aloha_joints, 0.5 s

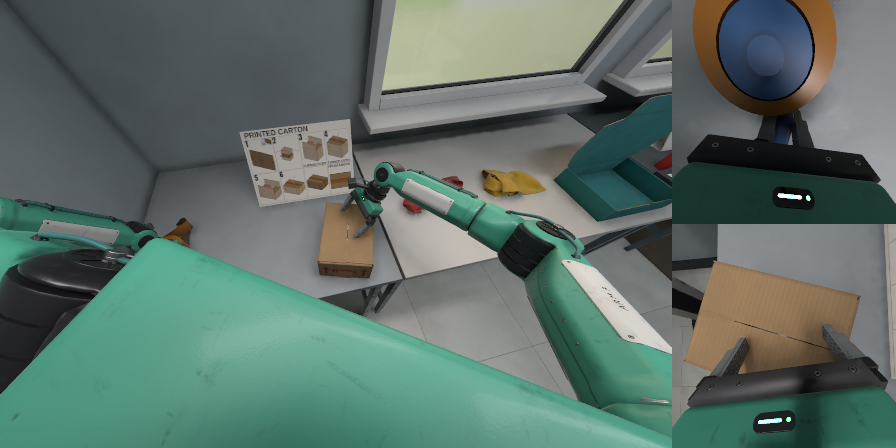R joints 66 5 -89 66 100 -70 -77, 545 135 930, -35 40 -85, 75 66 0, 110. L joints 27 96 -92 99 85 -25 50, 217 652 821, 0 -1 -100, 70 -72 1, 22. Torso joints 786. Base. Camera 119 28 1565, 52 20 -83, 36 -93 0
[0.464, 1.679, -1.598, 1.726, 1.485, -0.439, 0.866, 0.20, 1.144, 0.085, -1.547, 1.151, 1.741, -1.217, -1.347, 1.00, 0.786, 0.000, 0.000, 0.000]

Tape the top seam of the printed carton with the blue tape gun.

[0.524, 1.766, -1.538, 1.849, 1.927, -0.589, 0.702, 0.00, 1.136, 0.085, -1.552, 1.148, 1.731, -1.204, -1.354, 1.00, 0.786, 0.000, 0.000, 0.000]
